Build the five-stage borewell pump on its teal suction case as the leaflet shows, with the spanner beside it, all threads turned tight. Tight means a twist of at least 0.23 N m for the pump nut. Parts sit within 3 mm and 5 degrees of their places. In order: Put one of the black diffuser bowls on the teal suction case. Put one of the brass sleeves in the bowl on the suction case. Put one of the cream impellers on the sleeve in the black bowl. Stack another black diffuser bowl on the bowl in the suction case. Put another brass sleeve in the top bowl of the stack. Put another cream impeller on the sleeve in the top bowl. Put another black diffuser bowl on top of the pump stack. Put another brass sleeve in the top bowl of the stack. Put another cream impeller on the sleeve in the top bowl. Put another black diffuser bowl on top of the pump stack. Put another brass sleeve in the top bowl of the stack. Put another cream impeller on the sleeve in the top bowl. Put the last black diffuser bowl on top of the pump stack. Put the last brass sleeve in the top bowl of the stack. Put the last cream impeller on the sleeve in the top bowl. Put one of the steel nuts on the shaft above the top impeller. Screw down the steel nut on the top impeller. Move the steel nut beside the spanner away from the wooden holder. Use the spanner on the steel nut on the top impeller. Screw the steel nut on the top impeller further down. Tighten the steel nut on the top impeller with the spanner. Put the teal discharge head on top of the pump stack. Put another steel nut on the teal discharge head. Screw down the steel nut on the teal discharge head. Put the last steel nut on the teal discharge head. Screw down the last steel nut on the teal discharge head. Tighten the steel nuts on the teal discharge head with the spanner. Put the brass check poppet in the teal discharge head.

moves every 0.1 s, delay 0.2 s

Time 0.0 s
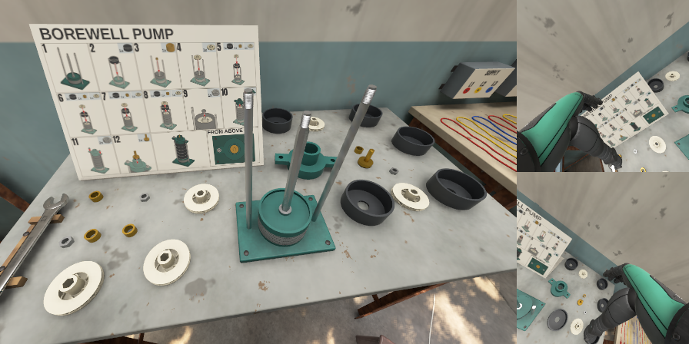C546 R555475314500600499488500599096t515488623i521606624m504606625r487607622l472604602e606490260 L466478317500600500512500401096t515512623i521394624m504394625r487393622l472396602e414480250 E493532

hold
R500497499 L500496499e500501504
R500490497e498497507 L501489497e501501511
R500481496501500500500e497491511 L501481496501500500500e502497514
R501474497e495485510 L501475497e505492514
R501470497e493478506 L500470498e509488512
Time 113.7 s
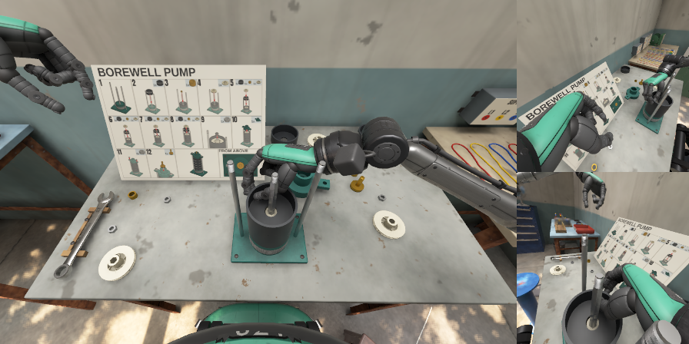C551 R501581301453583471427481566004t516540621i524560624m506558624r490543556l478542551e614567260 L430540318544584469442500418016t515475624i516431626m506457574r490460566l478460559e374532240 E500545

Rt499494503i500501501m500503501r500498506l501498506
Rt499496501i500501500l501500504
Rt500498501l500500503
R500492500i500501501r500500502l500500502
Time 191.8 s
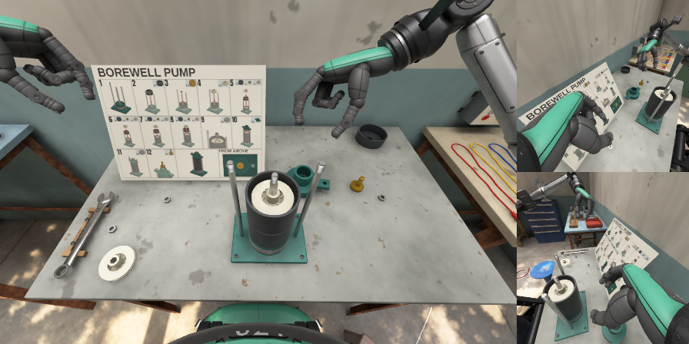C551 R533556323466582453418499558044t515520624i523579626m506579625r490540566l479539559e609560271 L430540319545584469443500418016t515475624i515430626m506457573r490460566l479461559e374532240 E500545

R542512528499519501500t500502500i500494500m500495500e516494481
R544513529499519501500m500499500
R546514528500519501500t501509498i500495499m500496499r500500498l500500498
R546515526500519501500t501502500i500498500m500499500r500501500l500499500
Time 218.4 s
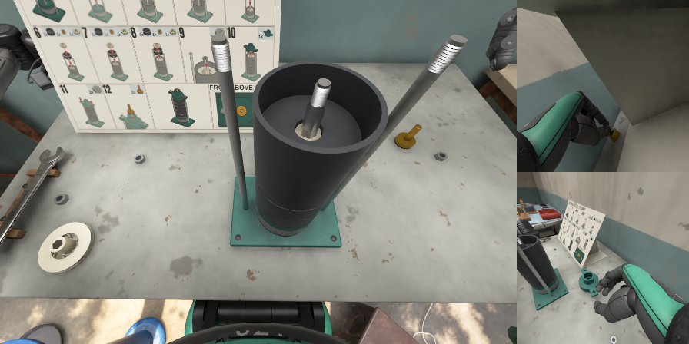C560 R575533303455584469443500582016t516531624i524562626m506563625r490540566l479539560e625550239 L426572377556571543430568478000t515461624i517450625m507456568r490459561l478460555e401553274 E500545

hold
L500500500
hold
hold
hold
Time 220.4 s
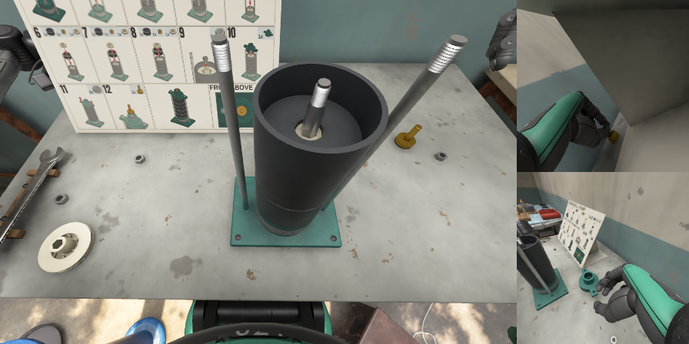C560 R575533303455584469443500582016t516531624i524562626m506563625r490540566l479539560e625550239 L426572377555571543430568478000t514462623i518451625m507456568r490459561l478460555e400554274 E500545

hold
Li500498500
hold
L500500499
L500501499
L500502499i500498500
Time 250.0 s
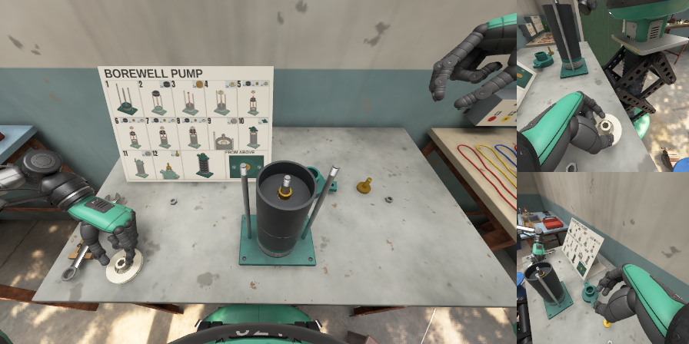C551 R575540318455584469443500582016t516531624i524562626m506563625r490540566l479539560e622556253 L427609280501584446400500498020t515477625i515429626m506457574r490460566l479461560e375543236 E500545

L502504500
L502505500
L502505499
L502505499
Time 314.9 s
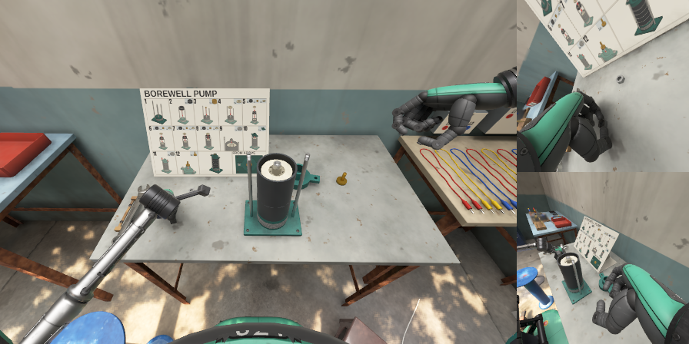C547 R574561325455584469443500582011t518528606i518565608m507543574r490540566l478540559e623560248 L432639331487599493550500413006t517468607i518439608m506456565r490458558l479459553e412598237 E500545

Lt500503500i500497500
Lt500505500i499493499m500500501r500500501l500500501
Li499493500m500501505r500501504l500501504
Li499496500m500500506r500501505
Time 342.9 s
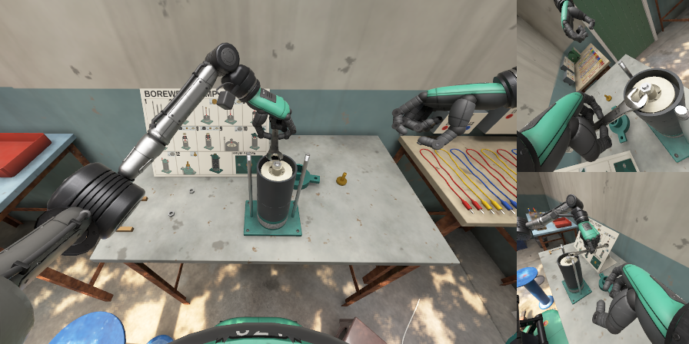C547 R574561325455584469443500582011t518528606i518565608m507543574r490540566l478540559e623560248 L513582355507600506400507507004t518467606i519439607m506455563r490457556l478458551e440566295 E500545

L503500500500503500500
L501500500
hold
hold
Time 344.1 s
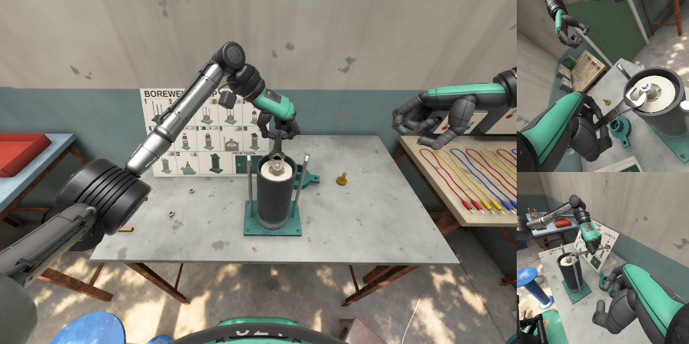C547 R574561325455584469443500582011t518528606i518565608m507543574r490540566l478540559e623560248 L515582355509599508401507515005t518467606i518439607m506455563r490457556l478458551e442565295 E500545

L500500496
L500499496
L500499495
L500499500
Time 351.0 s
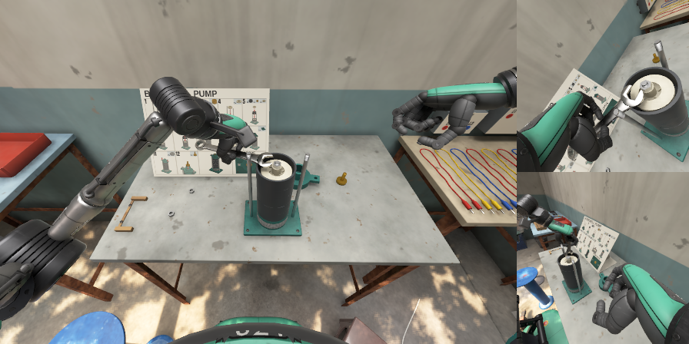C547 R574561325455584469443500582011t518528606i518565608m507543574r490540566l478540559e623560248 L486582339496599510456507411004t518467607i518440607m506456566r490458559l479459553e415580276 E500545

L500499499500499500500
Ll501500501
hold
L500500500
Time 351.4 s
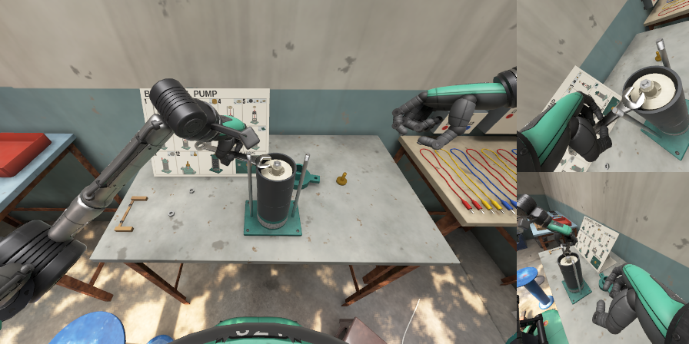C547 R574561325455584469443500582011t518528606i518565608m507543574r490540566l478540559e623560248 L486582338495599510458507410004t518467607i518439607m506456568r490459561l478460555e415580276 E500545

hold
hold
Le489488504
Le479475508
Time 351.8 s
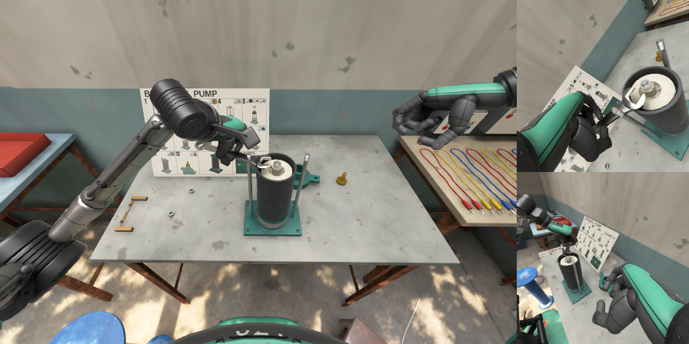C547 R574561325455584469443500582011t518528606i518565608m507543574r490540566l478540559e623560248 L486582338495599510458507410004t518467607i518439607m506456568r490459561l479460555e415581276 E500545

Le475467509
Lt500495497i501504498e477467508
Le480466507
Lt500493497i501506498m500500499r500500499l500500499e482465507
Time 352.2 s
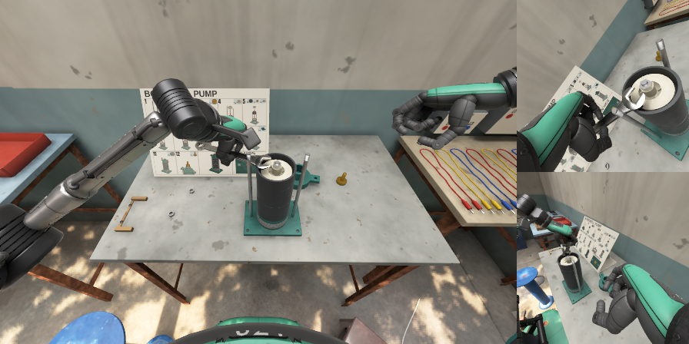C547 R574561325455584469443500582011t518528606i518565608m507543574r490540566l478540559e623560248 L486583338495599510458507410004t518467607i518439607m506456568r490459561l479460555e408573278 E500545

Le487472505
L499500500t501492496i501507497m500500498r500499498l500499498
hold
Lt501490495i502508496m500499498r500499498l500499498
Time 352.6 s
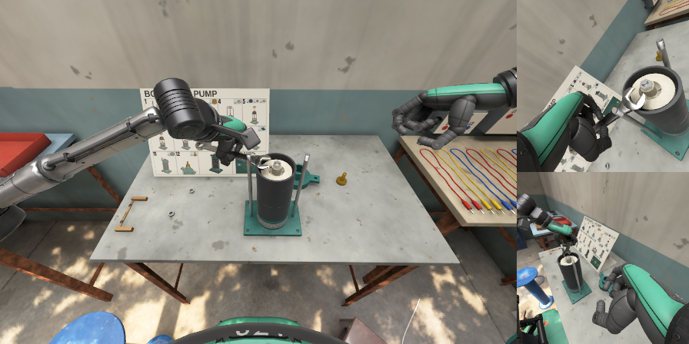C547 R574561325455584469443500582011t518528606i518565608m507543574r490540566l478540559e623560248 L486582338495599510458507410004t518467607i518440607m506456568r490459560l479460555e401559281 E500545

hold
Lt500489494i501509496m500499498r500500498
L500494500
L498486500t500491495i501508497m500500498r499499498l500499499
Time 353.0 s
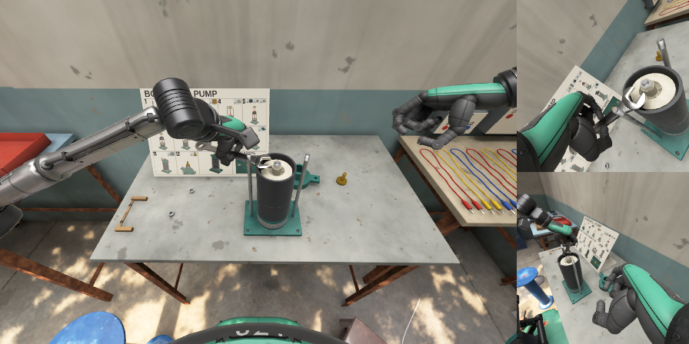C547 R574561325455584469443500582011t518528606i518565608m507543574r490540566l478540559e623560248 L486582338496599510458507410004t518467607i519440607m506455565r490458558l478459552e401559281 E500545

L495483501500498500500i501507497
L491486503500495500500
L486494505500490499500i501506498
L480505508500484499500t501492495i501505498
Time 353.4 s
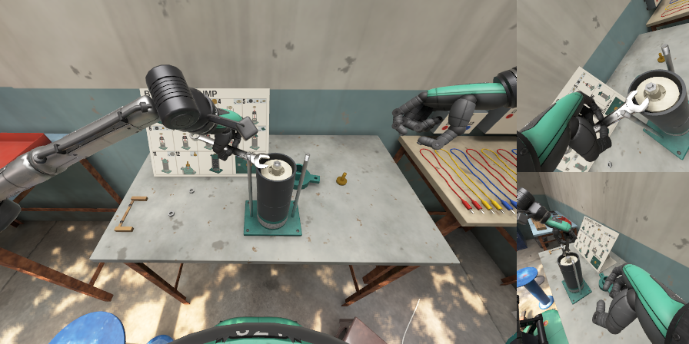C547 R574561325455584469443500582011t518528606i518565608m507543574r490540566l478540559e623560248 L484577339496599510461507408004t517467607i518441607m506455563r490457556l478458551e401557282 E500545

L477513510500481499500
L476515511500480500500
L476516510500480500500
L475516509500480499500
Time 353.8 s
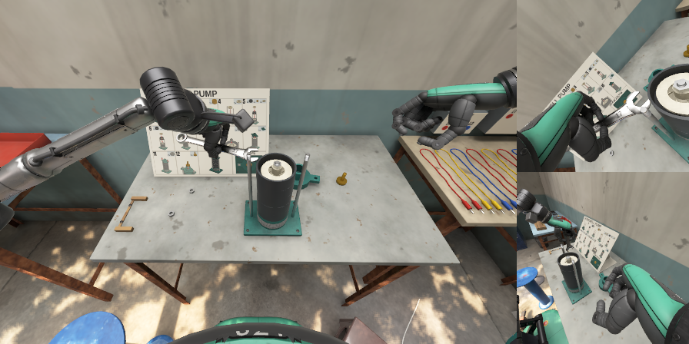C547 R574561325455584469443500582011t518528606i518565608m507543574r490540566l478540559e623560248 L477580342495599509480508402004t517467607i518441607m506455563r489457556l478458551e399558280 E500545

L474518509500480499500e496503495
L474519509500480499500e496502495
L473521508500480500500
L473522507500480500500
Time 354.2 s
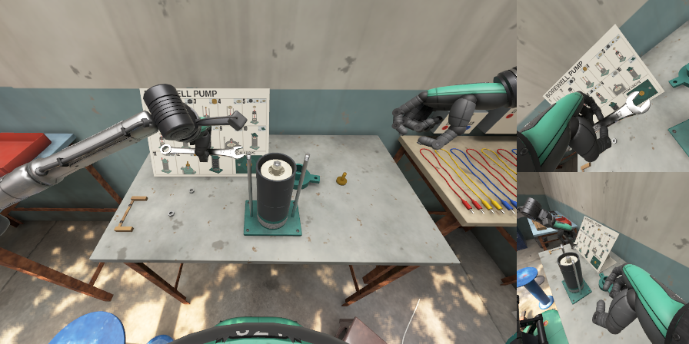C547 R574561325455584469443500582011t518528606i518565608m507543574r490540566l478540559e623560248 L466587346494600507509507401004t517467607i519441607m506455563r489457556l478458551e398559278 E500545

L472524506500480500500
L471525505500480500500
L470526504500480501500
L469528503499480501500
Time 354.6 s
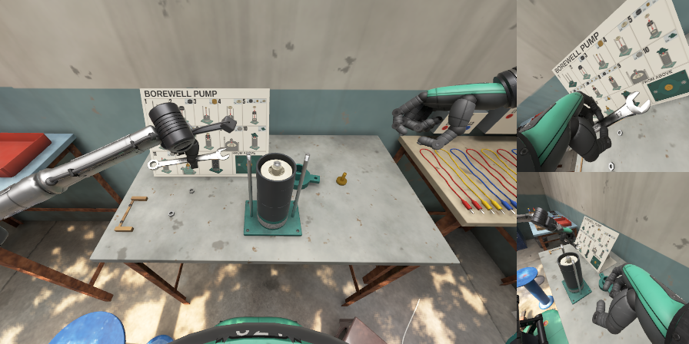C547 R574561325455584469443500582011t518528606i518565608m507543574r490540566l478540559e623560248 L454598349493600505540507409004t517467607i519441607m506455563r489457556l478458551e397563275 E500545

L469528503500480501500
L468527501500480501500t502491495i501504499
L469526499500480501500
L469523497500480501500e500504496
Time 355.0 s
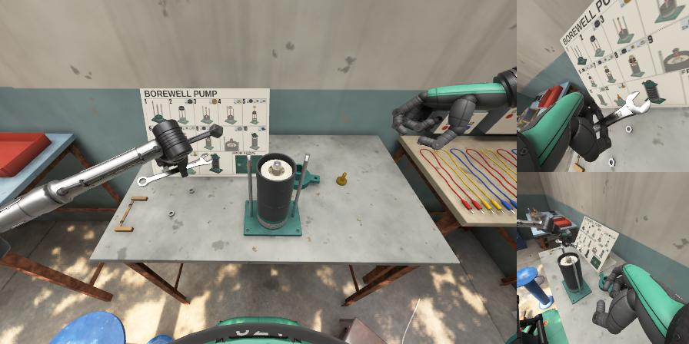C547 R574561325455584469443500582011t518528606i518565608m507543574r490540566l478540559e623560248 L441610350492600502564507423004t517467607i519441607m506455563r489457556l478458551e397566272 E500545

L470521495500480500500e499503496
L470519492500480500500e499503496
L470518490499479500500
L471514488499480501500
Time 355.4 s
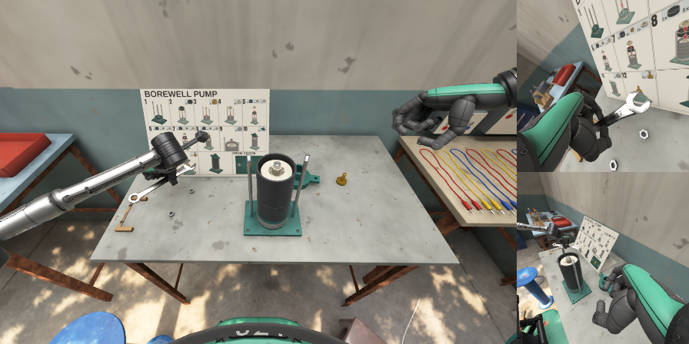C547 R574562325455584469443500582011t518528606i518565608m507543574r490540566l478540559e623560248 L428620348492600499583507444004t518467607i519441607m506455563r489457556l478458551e397568270 E500545

L472512486499480501500
L472510484500480501500
L471509482500480500500
L471508482500480500500
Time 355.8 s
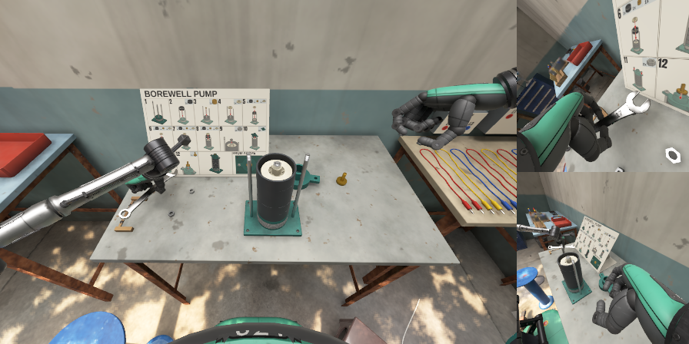C547 R574562325455584469443500582011t518528606i518565608m507543574r490540566l478540559e623560248 L416625342492600496595507470004t518467607i519441607m506455563r489457556l478458551e396570267 E500545

L474510483499481500500
L478511486499482501500
L484513490499487501500
L490514493500493500500
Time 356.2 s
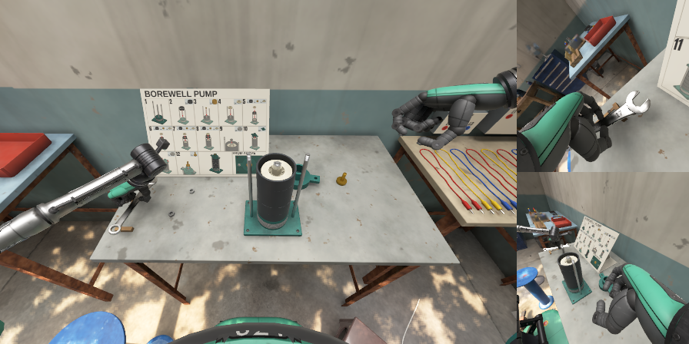C547 R574561325455584469443500582011t518528606i518565608m507543574r490540566l478540559e623560248 L407629336493600494600506494004t518467607i519441607m506455563r489457556l478458551e394571264 E500545

L496512497500498500500
L498508499
L500505500
Le499498501
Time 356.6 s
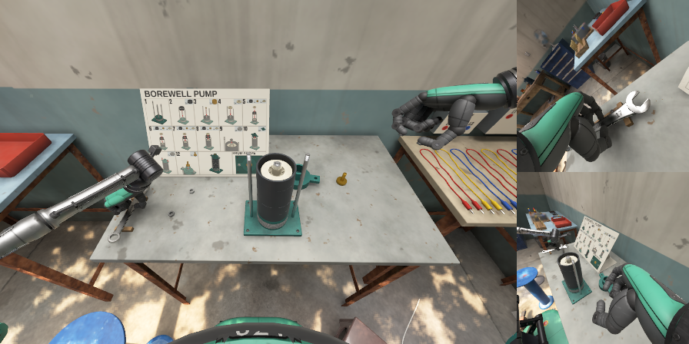C547 R574561325455584469443500582011t518528606i518565608m507543574r490540566l478540559e623560248 L403634334494600493600507503004t518467607i519441607m506455563r489457556l478458551e394572263 E500545

hold
L500499500
hold
hold
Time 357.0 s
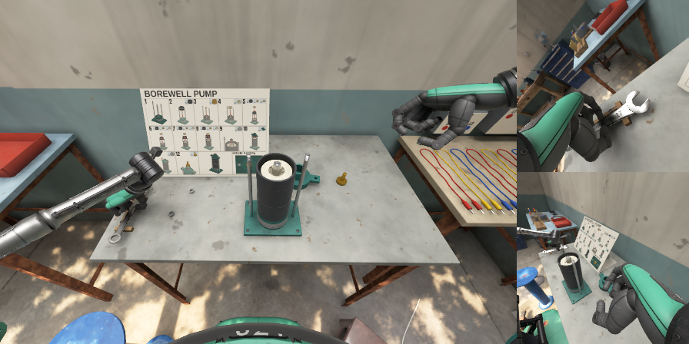C547 R574561325455584469443500582011t518528606i518565608m507543574r490540566l478540559e623560248 L403635334493600493600507503004t518467607i519441607m506455563r489457556l478458551e394572263 E500545

L500500500
L500502500
L500504500t502491494i500504499
L500505500
L500499500
hold
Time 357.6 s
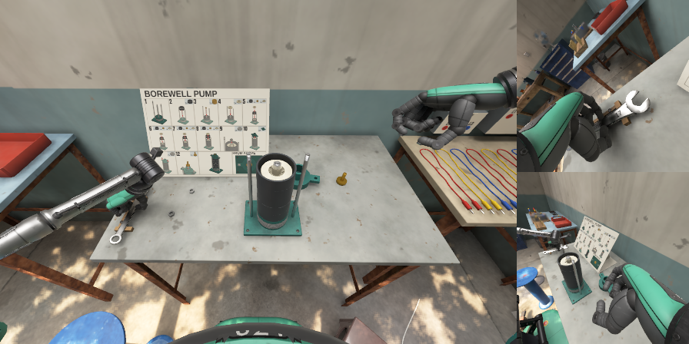C547 R574561325455584469443500582011t518528606i518565608m507543574r490540566l478540559e623560248 L403636334493600493600507503004t517466606i519439608m506455563r489457556l478458551e395573263 E500545

L499498500
hold
hold
hold
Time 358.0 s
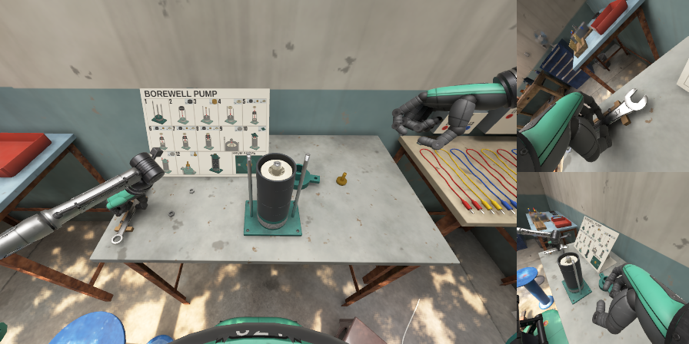C547 R574561325455584469443500582011t518528606i518565608m507543574r490540566l478540559e623560248 L403636334493600493600507503004t518466606i518439608m506455563r489457556l478458551e395573263 E500545

Lt501495498i501504499
Lt500499500i500501500
Lt500501500i500499500
Lt500501500i500498500
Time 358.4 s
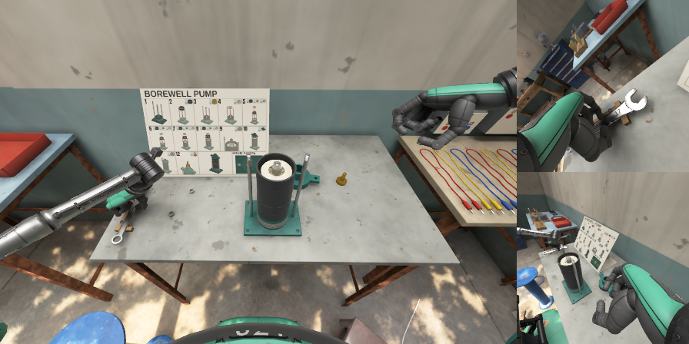C547 R574561325455584469443500582011t518528606i518565608m507543574r490540566l478540559e623560248 L403636334493600493600507503005t518467606i518439609m506455563r489457556l478458551e395573263 E500545

Lt500502500i500498500
Lt500506501i499495500m500501503r500502502l500501502
Lt499508501i499493499m500501507r500502504l500501503
Li499495499m500502507r501503504l501502505
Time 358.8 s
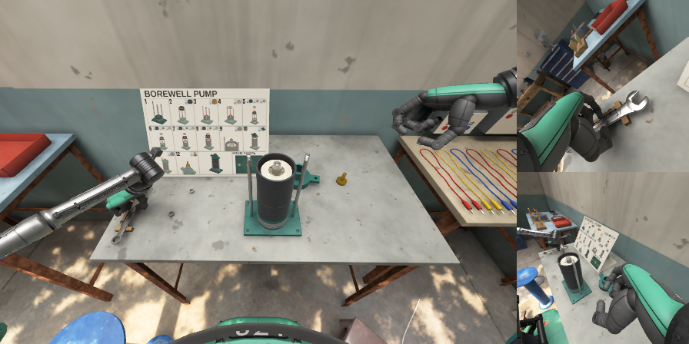C547 R574561325455584469443500582011t518528606i518565608m507543574r490540566l478540559e623560248 L403636334493600493600507503008t518468606i518436609m506455563r490457556l478458551e395572263 E500545

Lt499503499m500500506r500501506l501501503
Lm500500504l501502503
Lm500499503r500499503l501501503
Lm500500502r500500502
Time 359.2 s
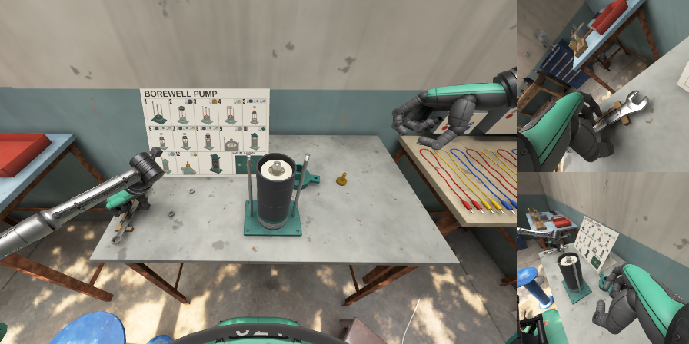C547 R574561325455584469443500582011t518528606i518565608m507543574r490540566l478540559e623560248 L403636334493600493600507503017t517475606i517431608m506457572r490460563l478460556e395572263 E500545

Lr500500502l500500502
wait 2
R491500497502500498500t500499500i500502500
R480501494504499495500
R465501489506499491500
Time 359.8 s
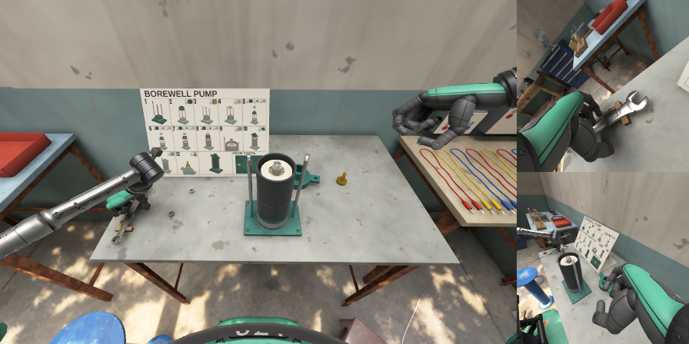C547 R574561325455584469443500582011t518528606i518565608m507543574r490540566l478540559e623560248 L403636334493600493600507503017t517475606i517431608m506457574r490460566l478461560e395573263 E500545

R455501487508498489500
R448501486509498488500
R446501487508498489500
R445499489507499492500
